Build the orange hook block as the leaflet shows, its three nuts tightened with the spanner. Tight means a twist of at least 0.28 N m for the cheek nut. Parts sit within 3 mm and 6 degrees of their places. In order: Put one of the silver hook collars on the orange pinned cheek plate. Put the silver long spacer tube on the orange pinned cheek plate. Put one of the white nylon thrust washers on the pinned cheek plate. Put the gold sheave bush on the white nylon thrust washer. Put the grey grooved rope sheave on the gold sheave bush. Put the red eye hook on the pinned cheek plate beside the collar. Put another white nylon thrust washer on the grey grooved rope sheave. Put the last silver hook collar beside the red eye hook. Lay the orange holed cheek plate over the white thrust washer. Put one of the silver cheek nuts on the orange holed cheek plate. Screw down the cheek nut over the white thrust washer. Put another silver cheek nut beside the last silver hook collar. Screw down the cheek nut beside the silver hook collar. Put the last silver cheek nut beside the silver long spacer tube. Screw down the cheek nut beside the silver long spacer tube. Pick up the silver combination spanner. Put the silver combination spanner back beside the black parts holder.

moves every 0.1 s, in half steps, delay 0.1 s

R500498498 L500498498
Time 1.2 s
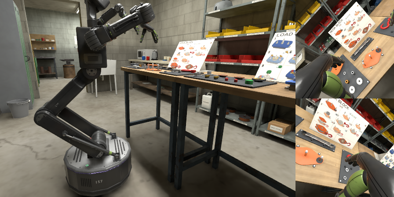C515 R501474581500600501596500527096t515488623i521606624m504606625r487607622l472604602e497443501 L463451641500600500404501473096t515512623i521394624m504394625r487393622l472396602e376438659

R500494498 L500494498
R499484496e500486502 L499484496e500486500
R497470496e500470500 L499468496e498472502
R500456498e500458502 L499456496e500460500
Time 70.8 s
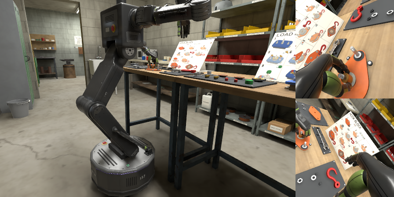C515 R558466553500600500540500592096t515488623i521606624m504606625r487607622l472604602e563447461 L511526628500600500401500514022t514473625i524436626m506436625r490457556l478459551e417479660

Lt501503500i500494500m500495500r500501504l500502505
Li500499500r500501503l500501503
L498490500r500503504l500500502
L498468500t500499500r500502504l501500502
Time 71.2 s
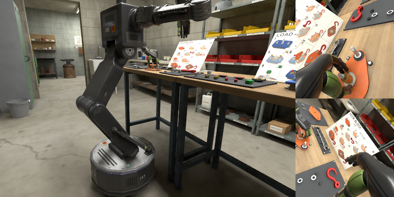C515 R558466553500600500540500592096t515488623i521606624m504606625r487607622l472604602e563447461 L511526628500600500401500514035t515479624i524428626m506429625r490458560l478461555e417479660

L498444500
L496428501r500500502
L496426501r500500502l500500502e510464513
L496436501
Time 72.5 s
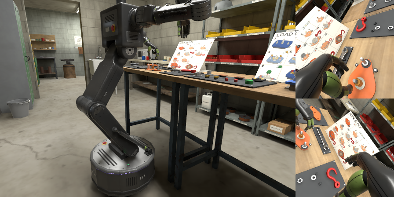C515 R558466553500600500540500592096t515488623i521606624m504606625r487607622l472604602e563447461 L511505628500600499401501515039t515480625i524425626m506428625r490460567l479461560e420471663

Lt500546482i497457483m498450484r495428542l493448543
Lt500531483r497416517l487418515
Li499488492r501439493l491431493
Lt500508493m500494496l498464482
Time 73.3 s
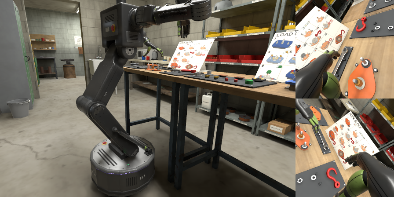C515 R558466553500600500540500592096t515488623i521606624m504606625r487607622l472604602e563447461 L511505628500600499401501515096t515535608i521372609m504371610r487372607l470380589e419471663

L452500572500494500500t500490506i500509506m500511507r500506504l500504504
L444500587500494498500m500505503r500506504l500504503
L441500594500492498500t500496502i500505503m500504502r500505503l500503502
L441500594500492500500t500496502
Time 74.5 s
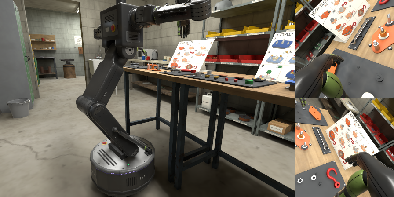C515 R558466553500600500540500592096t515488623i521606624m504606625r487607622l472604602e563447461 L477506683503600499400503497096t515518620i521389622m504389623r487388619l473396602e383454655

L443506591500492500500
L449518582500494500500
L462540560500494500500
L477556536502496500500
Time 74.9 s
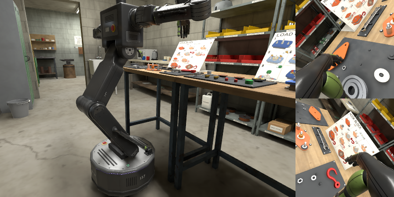C515 R558466553500600500540500592096t515488623i521606624m504606625r487607622l472604602e563447461 L465508702503600500400503491096t515517621i521389622m504389623r487388619l473396602e383454655

L490554514
L496536501
L499516496
hold
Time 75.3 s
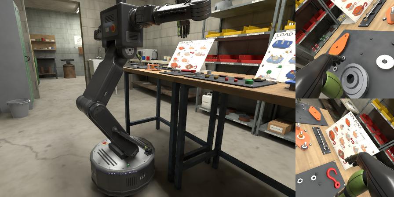C515 R558466553500600500540500592096t515488623i521606624m504606625r487607622l472604602e563447461 L462518707503600500401503489096t515517621i521389622m504389623r487388619l473396602e385457655

L500498498500500500500
hold
L500496498
L501498494
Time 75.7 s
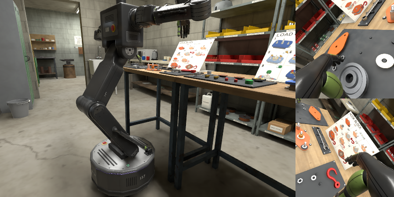C515 R558466553500600500540500592096t515488623i521606624m504606625r487607622l472604602e563447461 L462519707503600500401503489096t515517621i521389622m504389623r487388619l473396602e385457655

L500504488502500500500
L500512484504500499500
L498520486504500499500
L499524492
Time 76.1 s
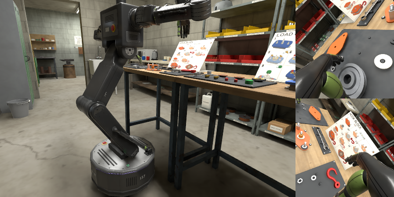C515 R558466553500600500540500592096t515488623i521606624m504606625r487607622l472604602e563447461 L462521706504600502401504489096t515517621i521389622m504389623r487388619l473396602e384457655

L499516496502500500500
L500506498
hold
L500498498
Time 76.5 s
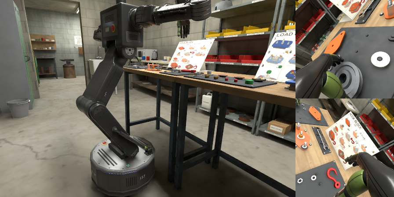C515 R558466553500600500540500592096t515488623i521606624m504606625r487607622l472604602e563447461 L462525705504600503401504489096t515517621i521389622m504389623r487388619l473396602e384457655

L500498498t500498501i500504502m500504502r500503502l499500500
Lt500487504i500514504m500512503r500512503l499505503
Lm500512502
Lt500489503i500510502m500511501r500510501l500505502
Lt500505498i500502500m499500500r500507500l500504502
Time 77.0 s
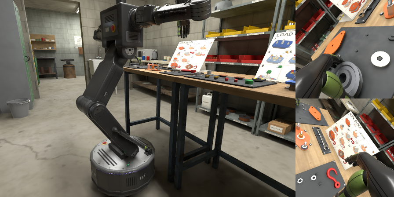C515 R558466553500600500540500592096t515488623i521606624m504606625r487607622l472604602e563447461 L462525705504600503401504489096t515510623i521399625m504398625r487398621l472400605e384457655

Lt500493502i500508502m500503501
Lt500476503i500516503m500507501
Lt501459501i499523502m500512500
Lt501460501
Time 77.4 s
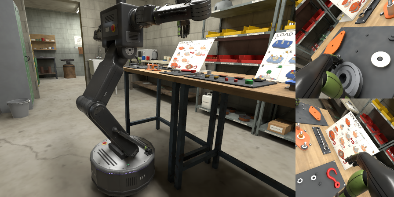C515 R558466553500600500540500592096t515488623i521606624m504606625r487607622l472604602e563447461 L462525705504600503401504489095t515510623i521401625m504400626r487404621l472404607e384457655

Lt501456502i499529500m501517499r500508501l500505502
Lt500457502
hold
hold
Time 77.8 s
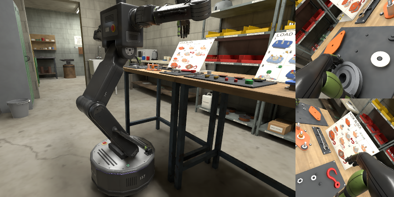C515 R558466553500600500540500592096t515488623i521606624m504606625r487607622l472604602e563447461 L462525705503600503401504489093t516509624i521402625m504400625r487405622l472408608e384457655

L498488498
L500472498
L503434493
L510400482
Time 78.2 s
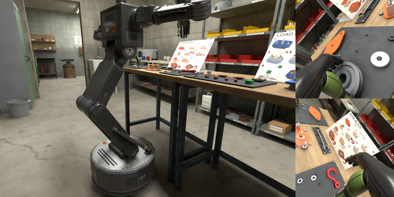C515 R558466553500600500540500592096t515488623i521606624m504606625r487607622l472604602e563447461 L462524705503600503401503489093t516509624i521402625m504400625r487405622l472409609e384457655

L524398456502500500500t499456502i499527500m501516500r501506500
L540426429
L552460412500502500500
L557482407
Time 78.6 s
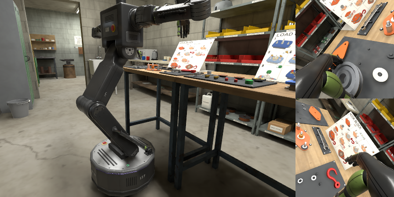C515 R558466553500600500540500592096t515488623i521606624m504606625r487607622l472604602e562447461 L467507697503600503401503489093t515509624i521402625m504400625r487405622l472409609e380451653

L557492407500502500500
L557492405
L557492405500502500500e527516516
L556490403
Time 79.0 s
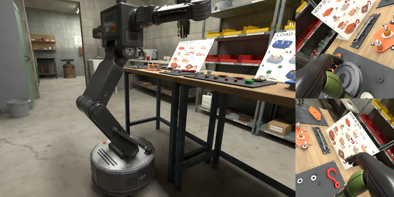C515 R558466553500600500540500592096t515488623i521606624m504606625r487607622l472604602e563447461 L479506677503600503400503491093t515509624i522402625m504400625r488404621l472409609e382453654

L557490405500502498500
L555492405500502498500
L557492405
L557490405500502500500
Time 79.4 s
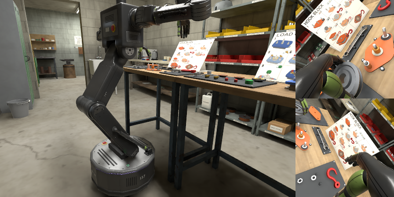C515 R558466553500600500540500592096t515488623i521606624m504606625r487607622l472604602e563447461 L492506657503600503400504492093t515509624i522402625m504400625r488404621l472409609e391459659

L555492405
L555492407502502500500
L550498416
L542506429500502498500e577534501
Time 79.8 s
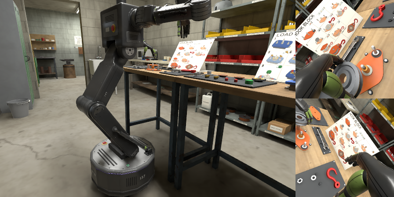C515 R558466553500600500540500592096t515488623i521606624m504606625r487607622l472604602e563447461 L505506637503600503400503493093t515509624i522402625m504400625r488404621l472409609e409469662

L525518452e546524497
L511524476
L501516492
hold
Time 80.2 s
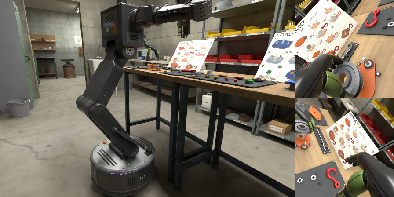C515 R559466553500600500540500592096t515488623i521606624m504606625r487607622l472604602e563447461 L512510627503600503400504494093t515509624i522402625m504400625r488404621l472409609e420476662

hold
hold
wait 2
L496494501
hold
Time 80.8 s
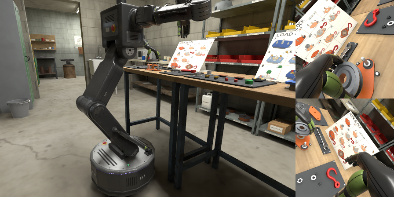C515 R558466553500600500540500592096t515488623i521606624m504606625r487607622l472604602e563447461 L512512626504600502400504494093t515509624i522402625m504400625r488404621l472409609e420476661

hold
hold
L498498498502500502500
L500506498
L500516498502500502500
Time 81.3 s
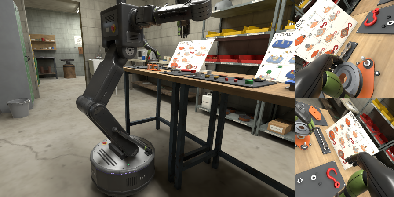C515 R558466553500600500540500592096t515488623i521606624m504606625r487607622l472604602e563447461 L511512627503600503400503494093t515509624i522402625m504400625r488404621l472409609e420477661

L498522498503500504500
L498518498
L498510498
hold
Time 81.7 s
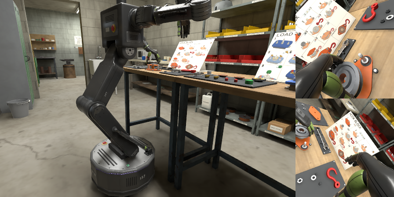C515 R558466553500600500540500592096t515488623i521606624m504606625r487607622l472604602e563447461 L511517627501600504400501494093t515509624i522402625m504400625r488404621l472409609e421479661

hold
hold
L500494498
L500498498t500457502i498528500
L500502498
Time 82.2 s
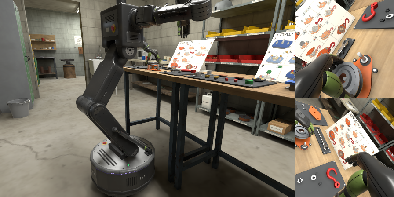C515 R558466553500600500540500592096t515488623i521606624m504606625r487607622l472604602e563447461 L512518626501600504400501494093t515509624i522402625m504400625r488404621l472409609e421479660

L500504498
L498504498
L498504498
L498504500
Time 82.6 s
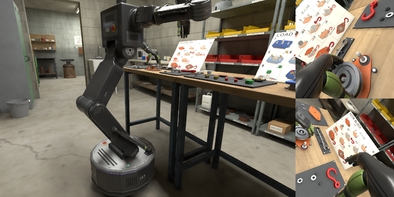C515 R558466553500600500540500592096t515488623i521606624m504606625r487607622l472604602e563447461 L512521626501600504400501495093t515509624i521402625m504400625r487404621l472409609e421480660

L498504498
L498506500
L498506500
L498504498
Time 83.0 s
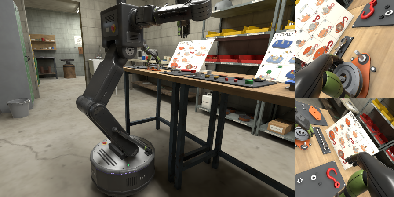C515 R558466553500600500540500592096t515488623i521606624m504606625r487607622l472604602e563447461 L512523626501600504400501495093t515509624i521402625m504400625r487404621l472409609e420481659

L498502498
L498504498
L498504500
L498504498
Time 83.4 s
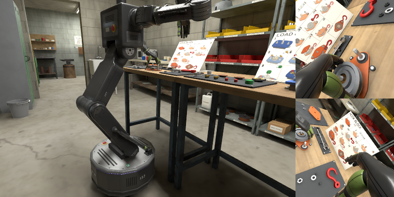C515 R558466553500600500540500592096t515488623i521606624m504606625r487607622l472604602e563447461 L512526626501600504400501495093t515509624i521402625m504400625r487404621l472409609e420482659

hold
L498496498
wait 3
Ri501500500r500495501
Rm501500500r500472499l501485506
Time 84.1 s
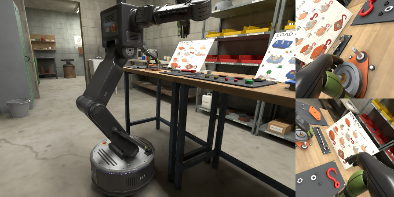C515 R558466553500600500540500592096t515488623i521606624m504606625r487607622l472604602e563447461 L512527626501600504400501495093t515509624i521402625m504400625r487404621l472409609e419483658

Ri502500500m502500500r501440477l505454502
Rr502441452l507437478
Rr504465447l506452454
Rl504480458 Lt500458502i498528500m502516499
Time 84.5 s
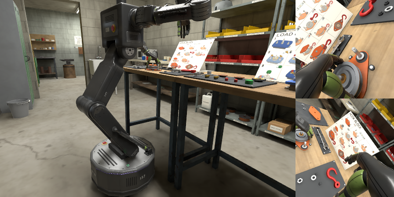C515 R558466553500600500540500592096t515488623i523605624m506606625r488548600l475559604e563447461 L512527626501600504400501495093t515509624i521402625m504400625r487404621l472409609e419483658

Rr500500488l501498479
Rr500500497l500501493
Rl500501497 L498500500t499475503i498517501m501510500r500504500
Lt500496501i500503500m500502500r500501500
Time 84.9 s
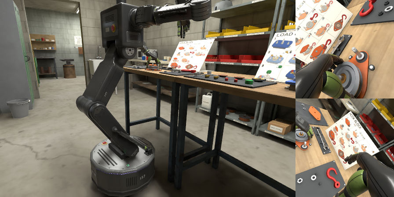C515 R558466553500600500540500592096t515488623i523606624m506606625r490540567l478538562e563447461 L512527626501600504400501495093t515509624i521402625m504400625r487404621l472409609e419483658

Rl501500499 Lt500501499i500498500m500498500r500498500l500498499
Lt500504498i500496500m500496500r500496500l500496499
Lt500506497i500495501m500491499r500494500l500492496
Lt499508495i500490497r500487498l500488494
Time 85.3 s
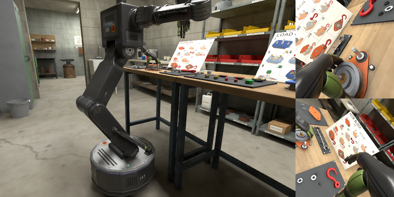C515 R558466553500600500540500592096t515488623i523606624m506606625r490540566l479539560e563447461 L512527626501600505400502495096t516512623i521399624m504398625r487403621l472407608e419483658

Lt500504499i500493498r500490499
Lt500498501i500496498r500493499
Ll500497498
Lt500497501l500497498
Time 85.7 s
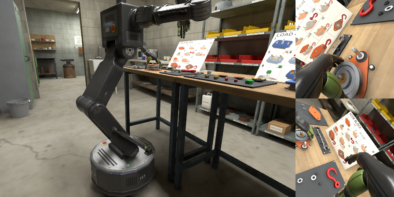C515 R558466553500600500540500592096t515488623i523606624m506606625r490540566l479539560e563447461 L512527626501600505400501495096t515518620i521390622m504390624r487390620l472397603e419483658

R498500500500498500500t500509501i501487501m500490500 L498490498l500498498
R502506502500490500500t500512501i501485501m500488500 L498470498t500501500
R505512503500482500500t500513501i500487500m500488500 L496444503
R507518503500472500500t500512500i500489500m500488500 L491416509
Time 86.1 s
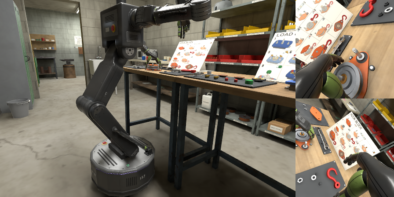C515 R559466553500600500537500593086t515495624i524594626m506598625r490540566l479539560e562447461 L512525626501600504400501495096t515515621i521391622m504390624r487390620l473398603e420482659

R507522505500466500500t500513500i500488500m500488500 L479408521500498500500
R509520505500464500500t500512500i500488500m500488500 L458426543498498502500l499496498e452440517
R507518505500464500500t500512500i500488500m500488500 L441450563498498502500
R505516505502464500500t500511500i500490500m500488500 L430470575498498502500l499497498
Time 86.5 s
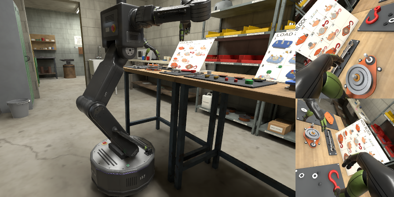C515 R561471554500600500514500599057t515510624i524580625m506584625r490540566l479539560e561449459 L507508631501600504400501493096t515515621i521391622m504390624r487390620l473398603e416472662

R505516505502462500500t500510500i500495500m500489500 L425486580498498502500l499496498
R505516503500462498500t500502500i500496500m500495500 L427492580496498503500l499498498
R507516503500464498500t500503500m500497500 L429490579
R507514503500464500500t500501500 L429490579498498500500
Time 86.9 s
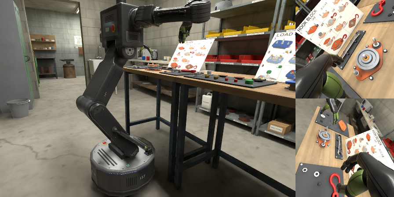C515 R562475556500600501486499599035t515521624i524571625m506571625r490540566l479539560e562451461 L492503648499600502400500492096t515515621i521391622m504390624r487390620l472393600e394460660

R507514503500464500500t501511498i499495499m500494498r500501498l500501498 L427490580498496502500
R507514503500464500500t500502500i500499500m500498500r500501500l500500499 L429490579
R507514503500464500500i500501500m501501500 L430490577498498502500
R506512501500462500500r500500501l500500501 L438494570
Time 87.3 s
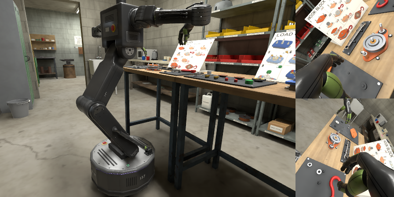C515 R564478557500600501460499592025t516527624i523567625m506567624r490541565l479539559e565453465 L476501665499600501401499490096t515516621i521391622m504390624r487390620l471393600e379449652

R504512501500462500500 L450502556498500500500
R504512501500464500500 L465512536
R506514501498464498500 L479516519
R506512501500464498500 L491510507
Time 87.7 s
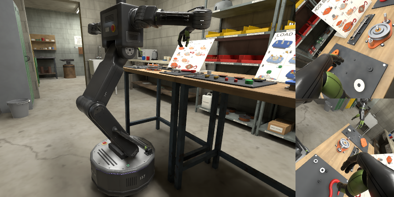C515 R565481557500600501437499577031t515524624i524570625m507570625r490541566l478539560e568456471 L465502677499600500401499489096t515516621i521391622m504390624r487390620l471393600e374444648

R504512501500464500500
R504512501500464500500e513502536
R506512501500464500500
R506512501500464500500 L497498496500498500500
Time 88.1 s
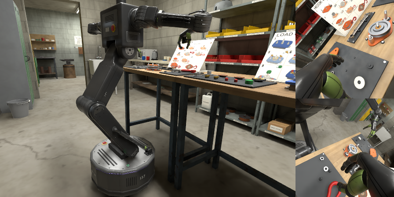C515 R567484558500600500418500557031t515524624i524570625m507570625r490541566l478539560e570458478 L464503679498600500401498489096t515516621i521391622m504390624r487390620l471393600e374444648

R504512501500464500500
R504512501500464500500 L500498498
R507512503500464500500
R507512503500464498500
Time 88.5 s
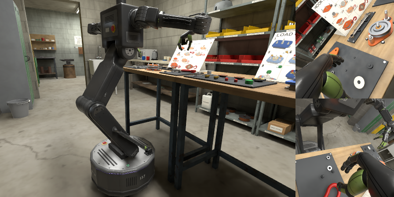C515 R568487559499600501406499533031t515524624i524570625m507570625r490541566l478539560e572460486 L464503679498600500401498489096t515516621i521391622m504390624r487390620l471393600e373444648

R504512501500462498500
R504512501498462500500e507488535
R506512501498464500500e507480531
R506512501500464500500e506480529
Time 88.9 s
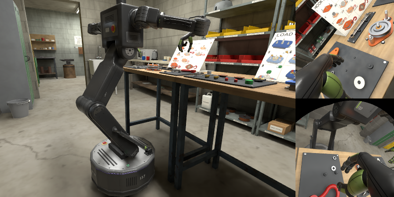C515 R570490560499600500400499506031t515524624i524570625m507570625r490541566l478539560e574460494 L464503679498600500401498489096t515516621i521391622m504390624r487390620l471393600e373444648

R504514501500464500500e504486528
R506512501500464500500e505482532
R506512501500464500500e504478530
R506514501500464500500e502484526
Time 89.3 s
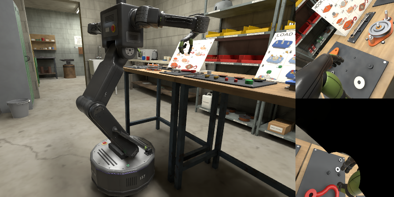C515 R571493561499600500402499479031t515524624i524570625m507570625r490541566l478539560e575456500 L464503679498600500401498489096t515516621i521391622m504390624r487390620l471393600e373444648

R506514501502462500500e502482530
R506512501502462498500e502478530
R506516501500464498500e500482524
R506514501500464500500e500480526 Le500502502
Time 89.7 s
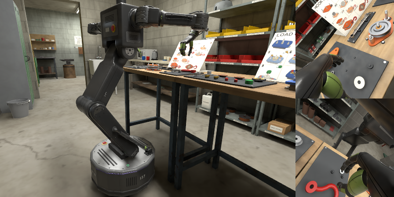C515 R573497562500600500412500453031t515524624i524570625m507570625r490541566l478539560e575452505 L464503679498600500401498489096t515516621i521391622m504390624r487390620l471393600e373444648

R506516501500464500500e500476528
R506520501500464500500e500484526
R506516501500462500500e498488525
R504520501500462500500e497494523
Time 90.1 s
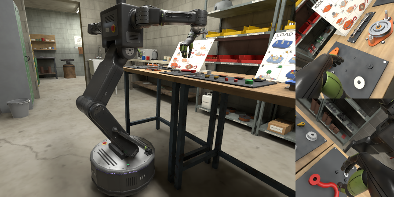C515 R574501562500600500427500431031t515524624i524570625m507570625r490541566l478539560e575448511 L464503679498600500401498489096t515516621i521391622m504390624r487390620l471393600e373444648

R506522501500464500500e497496521
R506524501502464500500e497488521
R506522501502470500500e498490516
R502510500500484500500e498494512 Le502502502
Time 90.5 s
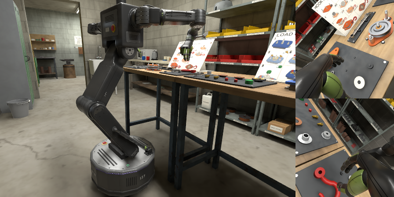C515 R576506563500600500449500414031t515524624i524570625m507570625r490541566l478539560e575446515 L464503679498600500401498489096t515516621i521391622m504390624r487390620l471393600e373444648

hold
hold
hold
hold
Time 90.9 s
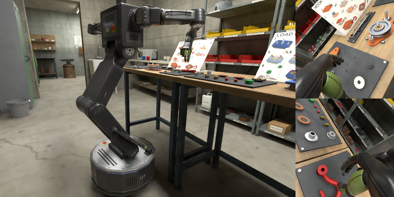C515 R576507564500600500455500410031t515524624i524570625m507570625r490541566l478539560e574445517 L464503679498600500401498489096t515516621i521391622m504390624r487390620l471393600e373444648

hold
R502500498 L501498496
hold
hold
R499498496
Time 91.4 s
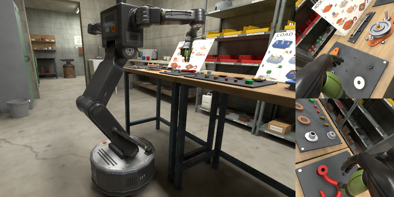C515 R576507564500600500455500411031t515524624i524570625m507570625r490541566l478539560e574445517 L464503678498600500401498489096t515516621i521391622m504390624r487390620l471393600e373444648

L499498496
R499500496
R502522498500496500500e499500506
R504548499500494500500e496504517 Le502502502
R504556501e498514516
R502548500502498500500e499520510
